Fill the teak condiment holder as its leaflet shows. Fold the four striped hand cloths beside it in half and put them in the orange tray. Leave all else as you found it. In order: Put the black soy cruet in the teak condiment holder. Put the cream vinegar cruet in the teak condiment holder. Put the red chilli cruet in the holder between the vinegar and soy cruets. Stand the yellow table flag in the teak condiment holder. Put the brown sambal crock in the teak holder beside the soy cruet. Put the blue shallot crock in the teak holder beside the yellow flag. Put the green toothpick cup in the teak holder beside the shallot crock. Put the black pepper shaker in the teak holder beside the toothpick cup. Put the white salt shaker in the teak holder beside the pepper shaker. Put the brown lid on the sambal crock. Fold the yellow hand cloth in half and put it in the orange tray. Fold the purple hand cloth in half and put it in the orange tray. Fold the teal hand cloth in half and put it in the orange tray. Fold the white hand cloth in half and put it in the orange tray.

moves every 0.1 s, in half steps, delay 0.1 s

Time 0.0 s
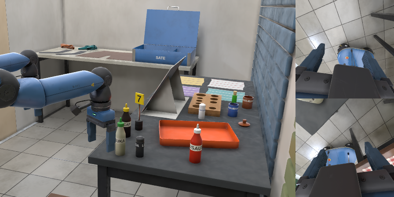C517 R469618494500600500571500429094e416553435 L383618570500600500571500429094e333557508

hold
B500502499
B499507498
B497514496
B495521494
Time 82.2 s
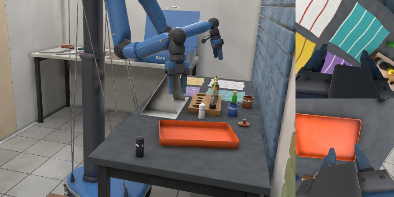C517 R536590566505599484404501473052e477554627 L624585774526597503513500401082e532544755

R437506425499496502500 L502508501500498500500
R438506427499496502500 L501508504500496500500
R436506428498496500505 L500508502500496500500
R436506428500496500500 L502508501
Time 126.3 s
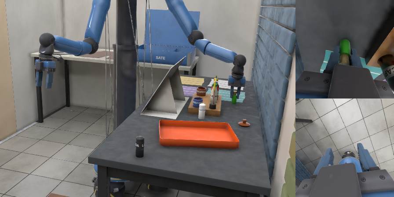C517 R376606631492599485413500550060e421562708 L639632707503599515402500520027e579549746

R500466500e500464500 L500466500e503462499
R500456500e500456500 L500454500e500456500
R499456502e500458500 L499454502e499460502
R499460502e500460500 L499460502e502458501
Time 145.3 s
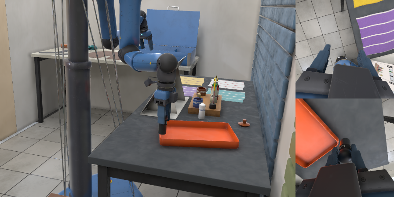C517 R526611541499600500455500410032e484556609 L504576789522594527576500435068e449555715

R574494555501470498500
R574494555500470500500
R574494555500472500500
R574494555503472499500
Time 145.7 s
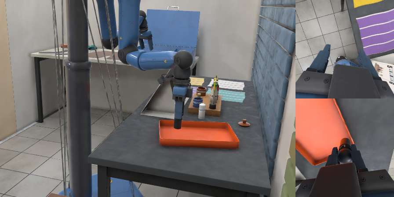C517 R542610554499600500477500403032e484556608 L504576789522594527576500435068e449555715

R572494556503470499500
R569494557501470498500
R563492561501470498500
R549492567500470500500
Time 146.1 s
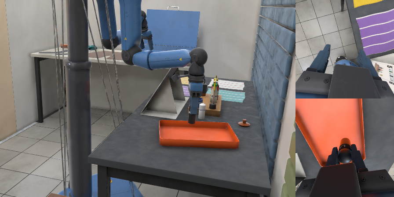C517 R558608567499600500500500400032e488556605 L504576789522594527576500435068e449555715

R534492576502468501500
R523490582503466499500
R517488584501466498500
R513490584500466500500
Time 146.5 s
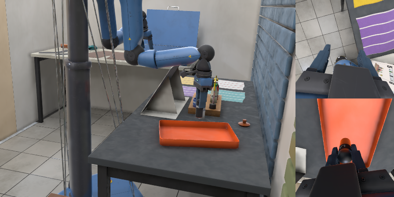C517 R566607583499600500524500403032e490556605 L504576789522594527576500435068e449555715

R513490584502466501500
R513490584502466501500
R515490585502466501500
R514488587503466499500
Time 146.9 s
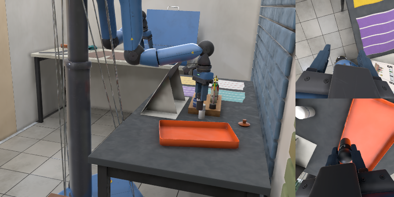C517 R569604602499600500549500413032e491556606 L504576789522594527576500435068e449555715

R514488587501466498500
R512490586500466500500
R512492586502468501500
R511494588502470501500
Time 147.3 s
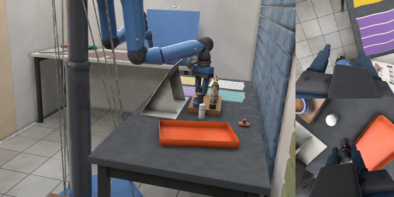C517 R572602622499600499570500429032e495556608 L504576789522594527576500435068e449555715

R511494590502472501500
R509496589500474500500
R508498591500474500500
R506498590502474501500
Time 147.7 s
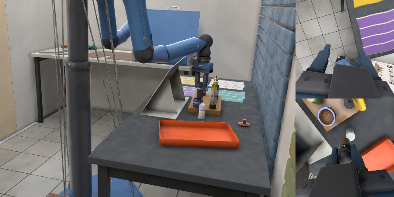C517 R575601642499600499584500446032e502555613 L504576789522594527576500435068e449555715

R506496590503474499500
R508498591503474499500
R511500590500476500500
R516502588500482500500
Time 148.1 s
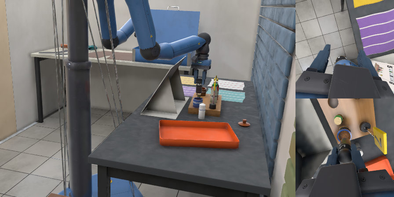C517 R576601662499600500593501464032e509552621 L504576789522594527576500435068e449555715

R519508587502490501500
R520516579502492501500
R518528567501494498500
R512550542
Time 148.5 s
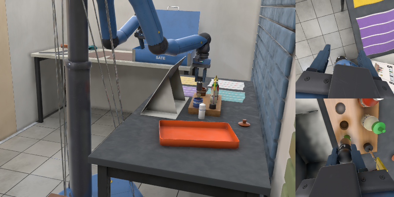C517 R580603681498600499597501474032e518546632 L504576789522594527576500435068e449555715

R505566518
R502558505
R500538500
R499518497
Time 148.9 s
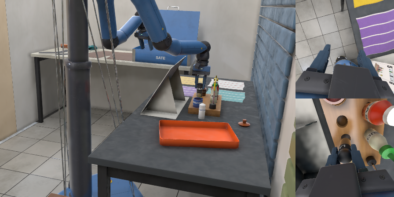C517 R582616688499600499597501475032e522543637 L504576789522594527576500435068e449555715

hold
hold
hold
R503500499
R503504499501498503500
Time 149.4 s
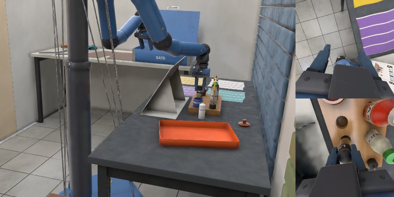C517 R582618687500600500597500475032e522543637 L504576789522594527576500435068e449555715

R502506501
R502508501500500500500
R500508500
R498508499
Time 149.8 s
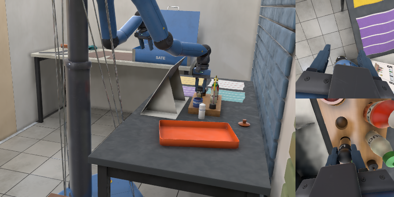C517 R582620687498600500597501476032e524542638 L504576789522594527576500435068e449555715

R500506500
R500506500
R500508500
R500508500
